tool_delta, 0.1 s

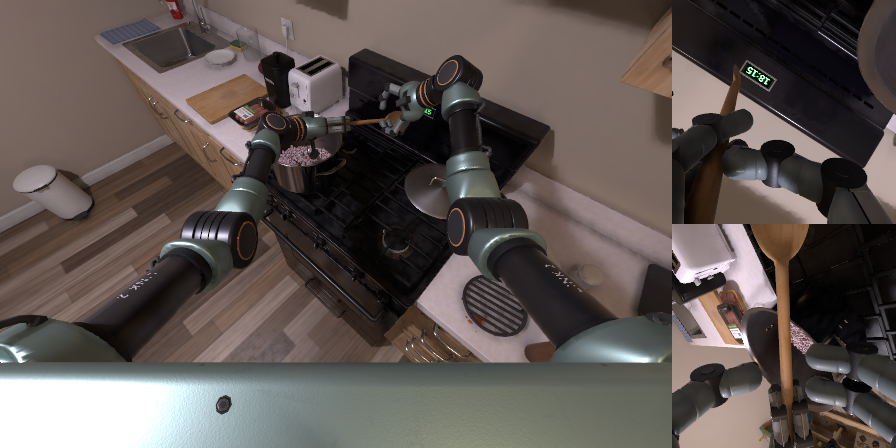R 131 448 650, -51 70 50, 21 67 -71, 26, tips 0 -22 130, 12 21 131, -12 21 131. L 14 488 664, 73 35 59, -68 50 54, 0, tips 0 -25 118, 12 -29 146, -12 -32 146. Base. Head 0 57. Camera 1692, 0 84 54, 100 0 0

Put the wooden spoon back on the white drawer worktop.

R501500500500500500501t500499500i500500500m500500500 L499500500500500500500t500496495i500506499m500503500 B462454546
